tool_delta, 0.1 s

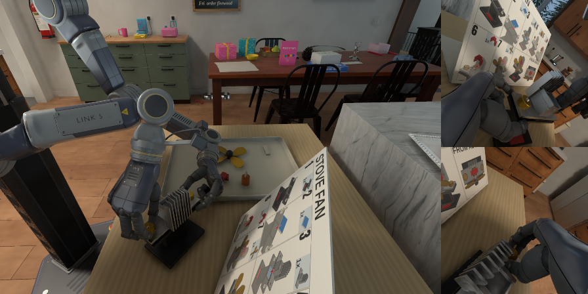R -148 386 288, 0 100 0, -33 0 -94, 14, tips 13 33 123, 25 62 125, 6 62 124, -10 40 60, -21 40 55. L -77 414 383, -60 17 -78, -79 0 61, 28, tips 16 -19 124, 16 -79 125, 7 -45 63, -10 -43 56, -22 -42 51. Base. Camera 497, 0 56 83, 100 1 0

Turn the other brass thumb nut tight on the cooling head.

R500499499500500510487t501499500i499501500m499501500r500500502l500500502 L500500499500500500485t503466489i503534490m500501501r500500500l500500500 B500500500
